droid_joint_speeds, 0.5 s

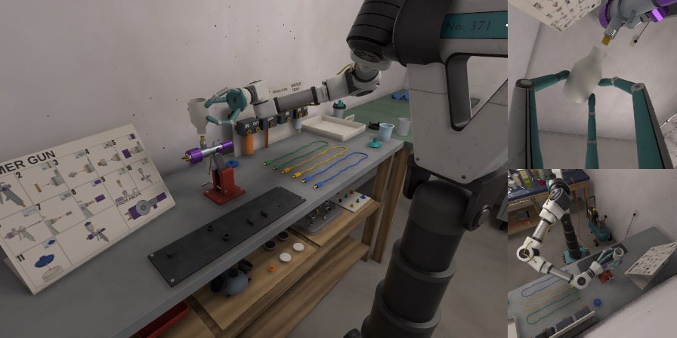R joints 118 143 -129 99 -19 64 -18, 299 -535 321, 86 51 -1, -51 86 0, 51, tips 0 -57 201, 17 8 199, -17 8 199. Torso joints 500. Base. Camera 529 217 530, -40 -79 -46, -89 46 -2

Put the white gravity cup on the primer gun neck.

[-0.03, -0.02, -0.03, -0.01, 0.07, 0.00, -0.06, 0.79, 0.000, 0.000, 0.000, 0.000, 0.000, 0.000, 0.000, 0.000, 0.000, 0.001, 0.000, 0.000, 0.000]
